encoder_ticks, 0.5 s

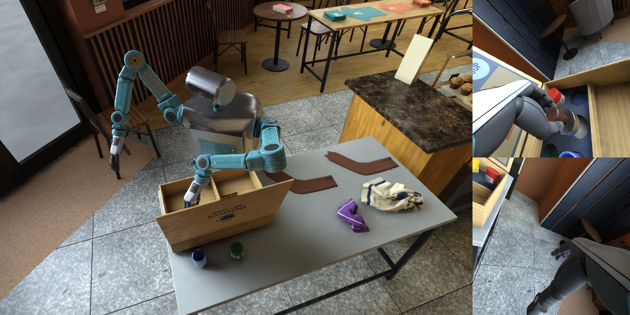R joints 27 147 -53 138 15 3 105, 348 -448 144, 0 0 -100, 100 0 0, 96, tips 15 -12 123, 21 106 124, 4 106 125. L joints 124 20 -108 116 65 -67 88, 502 7 135, 0 1 -100, -96 27 0, 25, tips 16 -27 124, 21 -68 125, 4 -66 124. Torso joints 195. Base. Camera 1146 409 1162, -68 -21 -70, -28 96 -2
2357,3720,1446,3613,2220,2081,3245,96,15,-12,123,21,106,124,4,106,125,3458,2275,822,3363,2784,1282,3052,25,16,-27,124,21,-68,125,4,-66,124,195,0,0,2048

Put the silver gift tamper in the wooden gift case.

2356,3716,1445,3613,2219,2079,3244,96,15,-12,123,21,106,124,4,106,125,3425,2255,795,3358,2733,1291,3100,11,19,-50,116,20,-50,119,4,-60,122,197,0,0,2048
